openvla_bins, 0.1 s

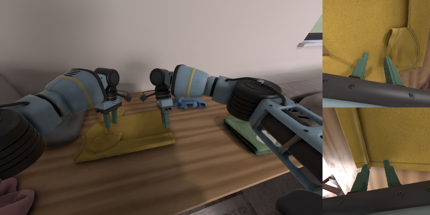R 22 76 493, 12 97 21, -23 -18 96, 33. L -232 73 502, -9 92 37, -26 34 -90, 35. Base. Head -16 38. Camera 1164, 0 -78 -62

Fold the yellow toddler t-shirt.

126 123 130 139 126 129 87 127 124 129 135 129 127 81 128 128 128 128 128
